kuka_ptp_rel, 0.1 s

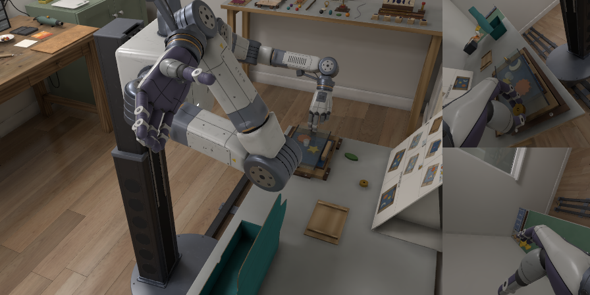R joints 79 13 14 131 108 107 -96, 301 -533 644, 66 -75 5, -62 -58 -53, 96, tips 15 -12 123, 21 106 124, 4 106 125, -13 107 122, -28 104 102. L joints 10 59 -13 91 95 -86 -87, 419 387 53, 0 1 -100, 5 100 1, 19, tips 16 -30 124, 24 -63 125, 6 -64 125, -10 -41 57, -22 -42 51. Torso joints 719. Base. Camera 524 -985 940, -27 76 -59, 95 31 -3

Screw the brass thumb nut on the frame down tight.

R: PTP_REL {A1 0.14, A2 0.05, A3 0.00, A4 0.10, A5 -0.02, A6 0.06, A7 -0.20}
L: PTP_REL {A1 1.23, A2 -0.38, A3 -0.96, A4 -0.54, A5 -0.30, A6 -1.92, A7 -2.46}
L: GRIP(3.7)
L: SET_thumb({thumb_x -1.6, thumb_y -0.1, thumb_z -0.1})
